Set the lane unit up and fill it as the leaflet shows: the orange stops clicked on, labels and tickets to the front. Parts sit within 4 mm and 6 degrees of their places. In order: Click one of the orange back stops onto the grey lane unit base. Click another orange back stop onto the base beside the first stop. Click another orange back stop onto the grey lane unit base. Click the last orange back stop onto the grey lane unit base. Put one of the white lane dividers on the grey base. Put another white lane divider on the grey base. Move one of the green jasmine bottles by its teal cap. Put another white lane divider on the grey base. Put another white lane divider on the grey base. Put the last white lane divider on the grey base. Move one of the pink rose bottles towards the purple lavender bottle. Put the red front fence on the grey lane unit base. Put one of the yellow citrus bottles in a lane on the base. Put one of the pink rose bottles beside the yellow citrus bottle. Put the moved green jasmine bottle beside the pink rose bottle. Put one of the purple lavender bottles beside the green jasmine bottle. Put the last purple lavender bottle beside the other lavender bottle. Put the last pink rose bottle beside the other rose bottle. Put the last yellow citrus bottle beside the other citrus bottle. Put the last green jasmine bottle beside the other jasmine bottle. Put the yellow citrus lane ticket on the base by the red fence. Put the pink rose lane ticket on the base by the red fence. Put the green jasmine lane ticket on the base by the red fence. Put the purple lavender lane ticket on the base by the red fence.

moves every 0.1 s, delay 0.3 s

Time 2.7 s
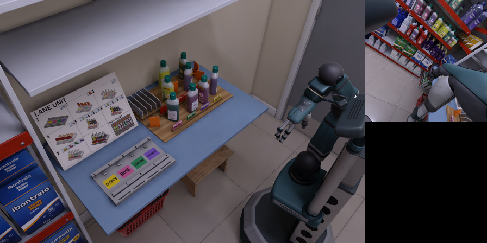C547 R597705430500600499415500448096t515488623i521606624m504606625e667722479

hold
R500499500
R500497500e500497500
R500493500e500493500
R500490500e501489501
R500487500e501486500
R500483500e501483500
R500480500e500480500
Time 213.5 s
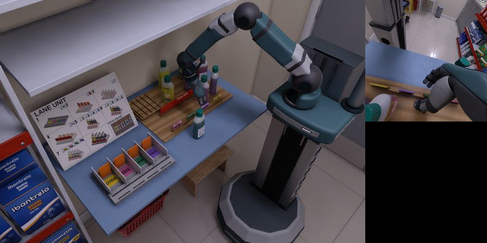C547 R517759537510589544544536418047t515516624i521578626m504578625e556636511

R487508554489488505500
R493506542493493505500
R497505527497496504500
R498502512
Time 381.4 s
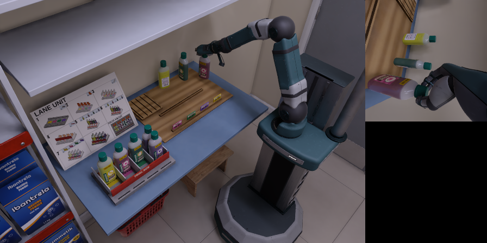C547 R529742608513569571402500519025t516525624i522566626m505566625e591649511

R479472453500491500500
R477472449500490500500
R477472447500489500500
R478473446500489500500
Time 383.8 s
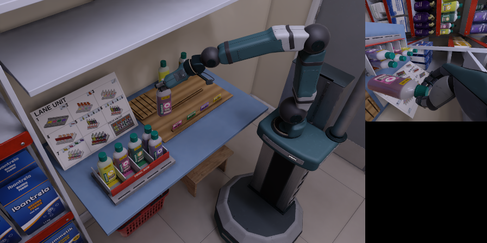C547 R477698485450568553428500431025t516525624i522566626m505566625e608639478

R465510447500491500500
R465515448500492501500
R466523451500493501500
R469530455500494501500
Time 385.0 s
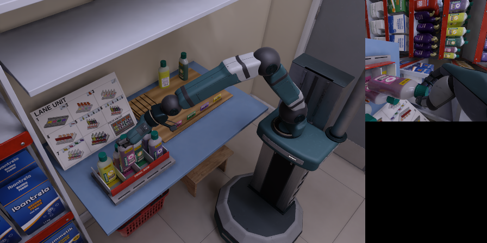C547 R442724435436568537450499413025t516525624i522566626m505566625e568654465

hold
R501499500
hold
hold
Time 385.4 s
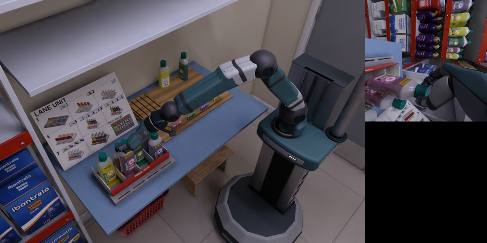C547 R442729435436568536450499413025t516525624i522566626m505566625e566656464

hold
R500499500
hold
hold
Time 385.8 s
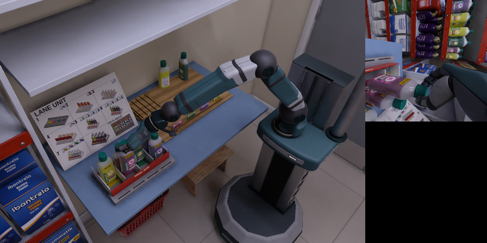C547 R442729435436568536450499413025t516525624i522566626m505566625e566655464

hold
hold
R500502499501499500500
R499506499502499499500
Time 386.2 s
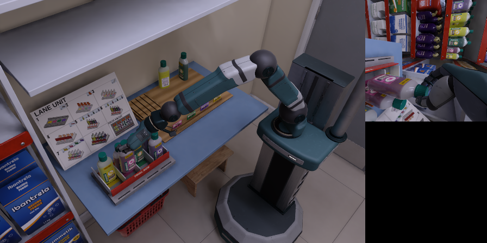C547 R442729435436568536450499413025t516525624i522566626m505566625e566656464

R499511499
R500515500
R500520501
R498523502
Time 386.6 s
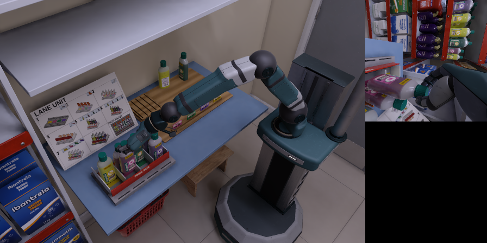C547 R442730434436568537451501413025t516525624i522566626m505566625e565656464

R497523503500501500500
R498522503
R499517502
R500513501
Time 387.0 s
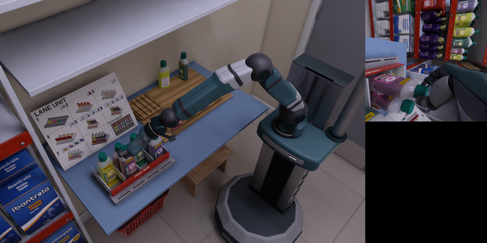C547 R441738435436568537451501413025t516525624i522566626m505566625e562659463

R500506501
hold
R501499500
hold
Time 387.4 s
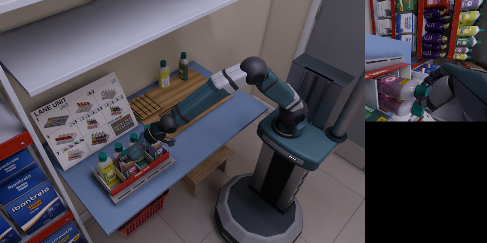C547 R441746436437568537450501413025t516525624i522566626m505566625e559662463

hold
hold
hold
hold
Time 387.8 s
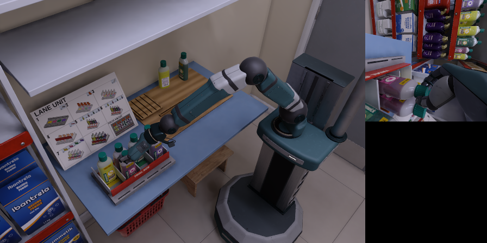C547 R441747436437568537450501413025t516525624i522566626m505566625e558662463

R500500500t500508498i499494498m500497498
R500501500t500501500i500499500m500499500
Rt500498500i500502500m500502500
Rt500496500i500505500m500505500
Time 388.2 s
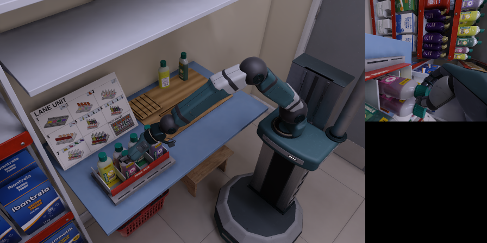C547 R441747436437568537450501413025t516525624i522566626m505566625e558662463

Rt500491500i500512500m500512500
R500498500t500491500
R500487501t500494500
R502475505499502500500t500499500i499502500m500502500
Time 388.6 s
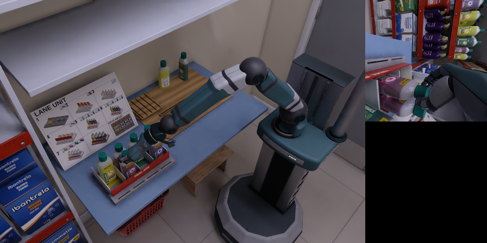C547 R441747436437568537450501413031t516522625i522568626m505568625e558662463

R508470522493509498500
R513473542486516496500
R516478556482521496500
R517482561481523496500
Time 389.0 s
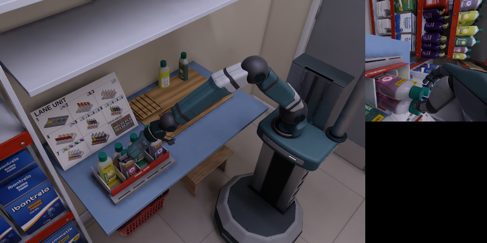C547 R441742436437568537450501414049t515514625i522578626m505578625e560660463

R517485562481524496500
R516487564480525497500
R515491566480526499500
R514494567480526500500
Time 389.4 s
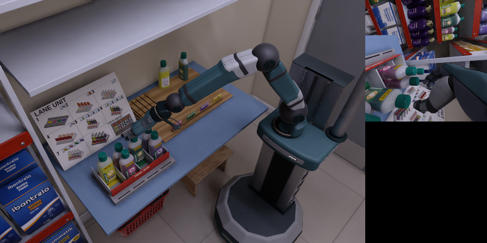C547 R448733456451580535428486432048t516515625i521578626m505578625e569652471

R513497567481526501500i500499500
R512499568481526502500
R511502569481526503500
R510504569480527504500
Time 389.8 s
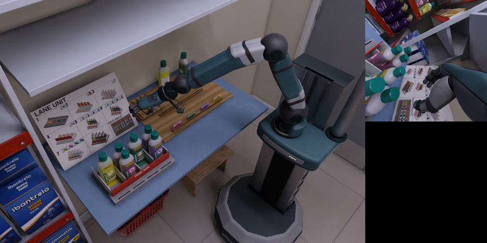C547 R455729481464590526409473468048t516515625i521578626m505578625e577648479

R510506569481526505500
R510507569481526505500
R510507569481526506500
R510506570481526507500
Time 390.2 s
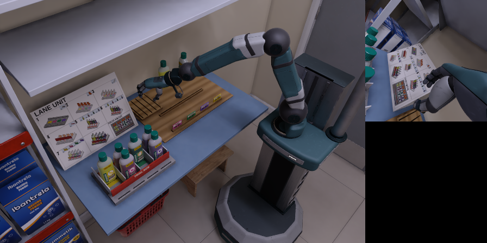C547 R459730507467594512407466512047t515515625i521578626m505578625e579647485

R511506570482526508500
R511505569482525509500
R511505568482525510500
R511505569483525510500
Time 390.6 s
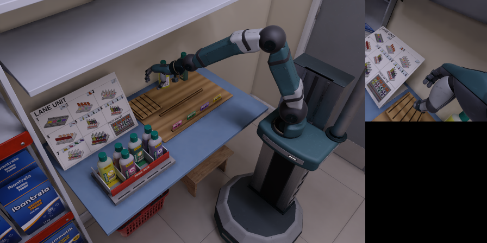C547 R463732534461592499422468554047t515515625i521577626m505578625e578649493

R512505568483524510500
R512505567483524511500
R512506565484523511500
R511506560486520511500
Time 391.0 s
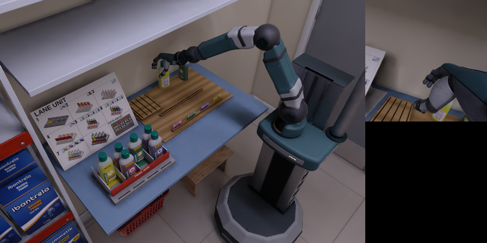C547 R467734561447585492451478584047t515515625i521577626m505578625e575652502

R508507546490515509500
R506506530494510506500
R504504515497505503500
hold
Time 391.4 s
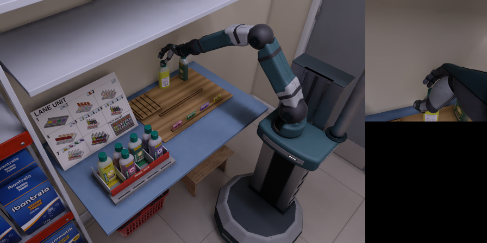C547 R470735586433573492483495598047t515515625i521577626m505578625e573658513

R501500502
hold
hold
hold
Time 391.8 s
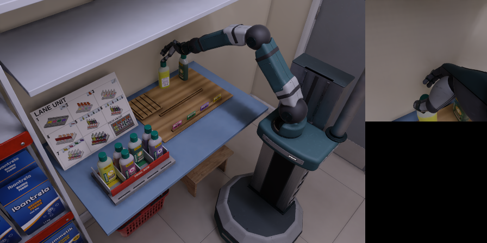C547 R472737594428569495493500600047t515515625i521577626m505578625e572661517

hold
R500509499t500505500i500494500m500495500
R500519500
R500524500t500505500i500494500m500495500
R500521500t500505500i500493500m500495500
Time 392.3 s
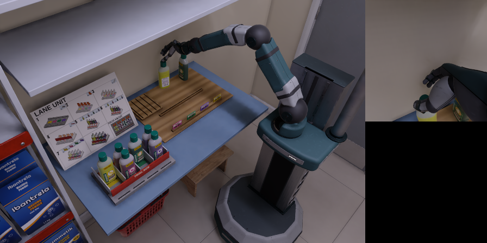C547 R472737594428569495493500600047t515516625i521577626m505578625e572661517

R500512500t499505500i500493500m500495500
R500505500t499505500i500493500m500495500
Rt500505500i500493500m500495500
Rt500500499i500498500m500495500
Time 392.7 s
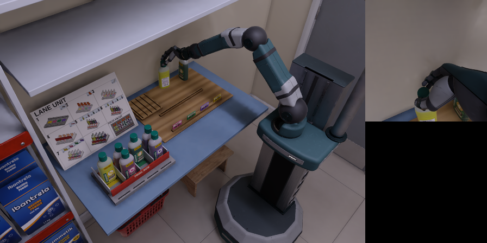C547 R472746594428569495493500600033t516522625i521569626m505571625e569664519

Ri500499499m500495500
Rt500507498i500494498m500499499
Rt501515497i500490497m500499498
Rt501521495i499487496m500497498
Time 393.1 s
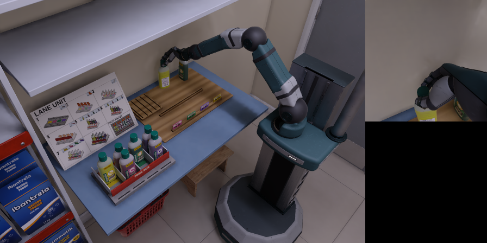C547 R472746594428569495493500600028t515523625i521565626m505566626e569664519

Rt501520495i499487496m500495498
R500498500
R500489500
R500480497
R500478483500498500500
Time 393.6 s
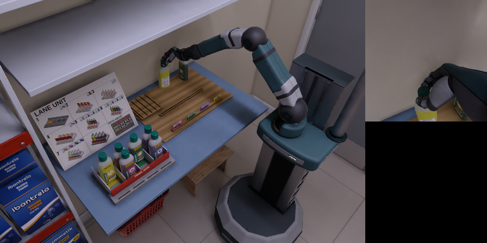C547 R472746594428569495493500600025t515525624i521564626m504566625e569665519

R500482465500496500500
R498487450500494500500
R498489441500492500500t504519495
R498491437500491500500
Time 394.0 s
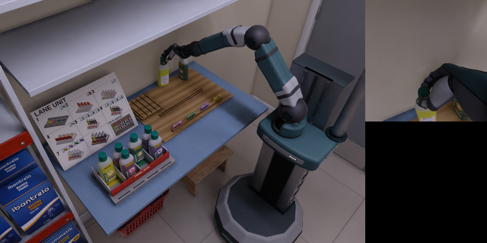C547 R472740590428569493491500600025t513525624i521563626m504566625e571661516

R497491436500491500500
R497491436500490500500
R498491436499490500500
R501494436499490500500
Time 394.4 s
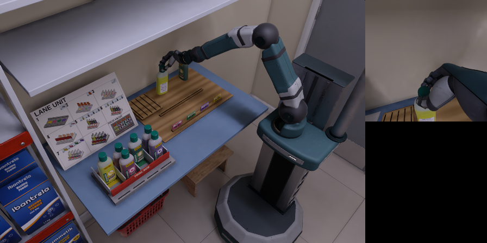C547 R471736566429569486480500598025t514525624i521563626m504566625e576653506

R504498436500490500500
R504503440500490500500
R503507446500491500500
R501509455499492499500
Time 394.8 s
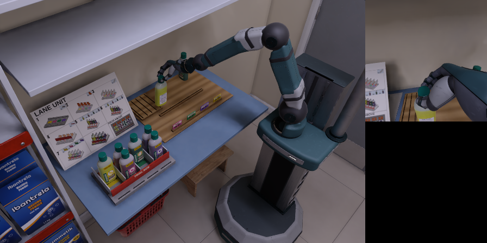C547 R472733541432569476467500594025t515525624i521563626m504566625e581647496

R500507463499493499500
R500507474500495500500
R501506483500497500500
R500504492
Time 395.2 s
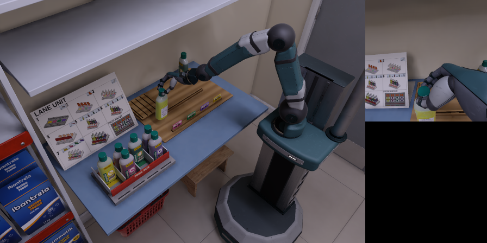C547 R473736521435569468456500590025t515525624i521563626m504566625e585645490

hold
hold
hold
hold
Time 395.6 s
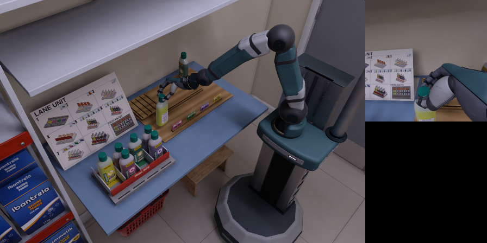C547 R473738515437569466453500588025t515525624i521563626m504566625e584645488

hold
hold
hold
hold
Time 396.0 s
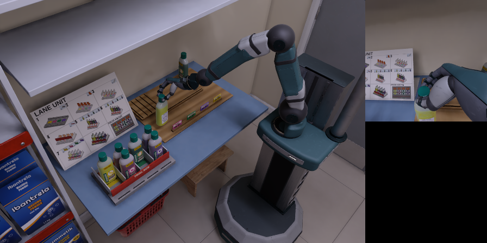C547 R473738515437569466453500588025t515525624i521563626m504566625e584645488

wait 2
R500508499500499499500t504519495i499487496
R499516499501499498500
R498519499501499498500
R499515500501499499500
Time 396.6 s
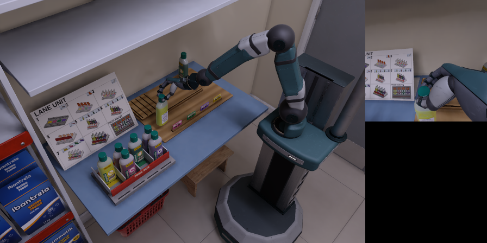C547 R473738515437569466453500588025t515525624i521563626m504566625e584645488

R500508500
hold
hold
R501499500500500499500
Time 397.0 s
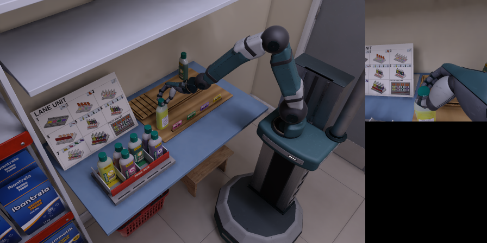C547 R472745514439571466451500587025t516525624i521564626m504566625e580647489

hold
hold
hold
hold
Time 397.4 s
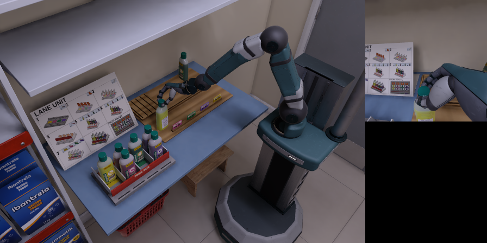C547 R473746514439572466451500587025t516525624i521564626m504566625e579647490

Rt502518496
hold
R500500499t501509498i500493498m500497499
Rt500500499i500500501m500499500
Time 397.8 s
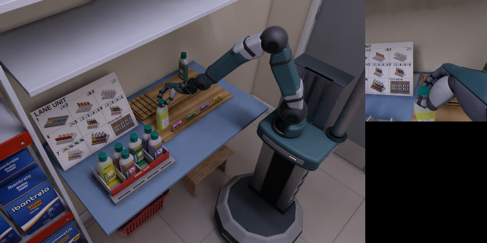C547 R473746514440572466451501587025t516525624i521564626m504566625e579647490

Rt500498500i500502500m500502500
Rt501497500i500504500m500505500
Rt501491500i500515499m500511500
R500500500t500490500
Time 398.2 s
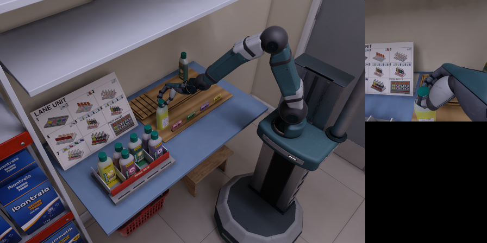C547 R473746514440572466451501587026t515524624i521564626m504566625e579647490

Rt499495500i500509499
hold
hold
Rt500501500
